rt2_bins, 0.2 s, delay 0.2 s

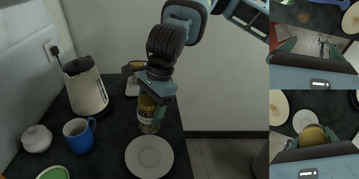R 539 -179 139, 23 14 -96, 55 -84 1, 72. L 440 346 240, 0 0 -100, 0 -100 0, 110. Camera 530 163 480, 10 -80 -59, -99 -6 -8

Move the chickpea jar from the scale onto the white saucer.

0 128 141 111 128 129 131 112 128 128 128 128 128 128 0
